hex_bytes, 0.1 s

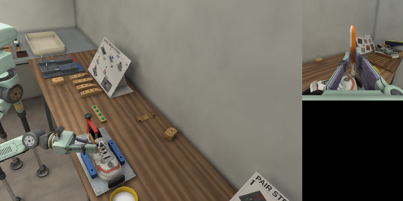R -147 691 553, 99 -5 -10, -10 0 -99, 12. Base. Camera 916, 8 61 79, 99 -13 0

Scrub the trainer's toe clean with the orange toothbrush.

7D87997777E1905878FEE800800800
